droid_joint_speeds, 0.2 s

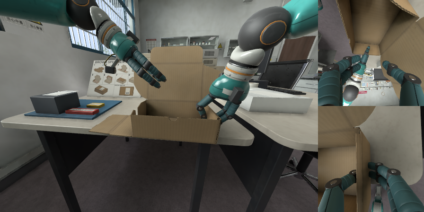R joints 118 66 -100 119 -110 56 -2, 516 -120 34, 32 14 -94, 1 -99 -15, 4, tips 0 -21 142, 12 -1 145, -12 0 145. L joints 100 76 -68 115 -68 42 59, 504 52 163, 13 -74 -66, 99 14 4, 50, tips 0 35 146, 12 -32 146, -12 -31 147. Torso joints 369. Base. Head 7 18. Camera 186 11 184, 94 11 -31, 12 -99 0

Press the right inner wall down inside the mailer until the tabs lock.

[0.01, 0.00, 0.00, 0.00, 0.01, 0.01, 0.00, 1.00, 0.000, -0.002, 0.006, 0.000, 0.000, 0.000, 0.000, -0.001, -0.007, 0.19, -0.13, -0.06, 0.15, -0.77, 0.04, -0.93, 0.67, 0.000, -0.032, -0.006, 0.000, 0.004, -0.001, 0.000, -0.003, -0.001, -0.002, 0.000, 0.000, 0.00, 0.00, 0.00]
